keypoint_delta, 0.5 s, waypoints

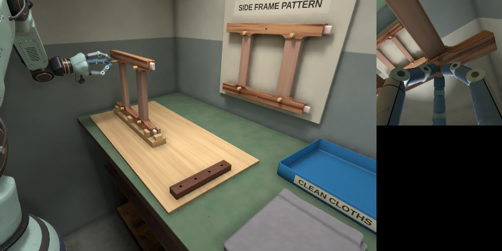R -352 165 957, 80 1 60, -29 -87 40, 8, tips 0 -12 146, 9 6 145, -11 7 145. Base. Camera 467, 0 45 89, 100 1 0

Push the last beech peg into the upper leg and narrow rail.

R514488510502493495495537504t500512494i486492491m515491491 B500500500
